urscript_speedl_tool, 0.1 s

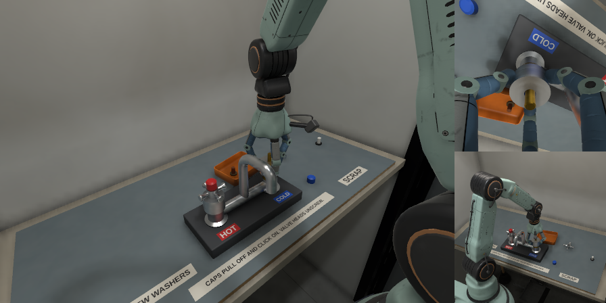R 80 339 493, 0 100 0, -82 0 -57, 42, tips 0 -29 146, 25 14 146, -26 14 146. Base. Camera 456, -4 51 86, 100 8 0

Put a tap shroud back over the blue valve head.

speedl(in_tool([-0.001, 0.000, 0.023, 0.00, 0.00, 0.00]), a=5)
rq_move(206)
set_thumb([0.000, 0.000, 0.000])
set_index([0.000, 0.000, 0.000])
set_middle([0.000, 0.000, 0.000])
set_base([0.000, 0.000, 0.00])
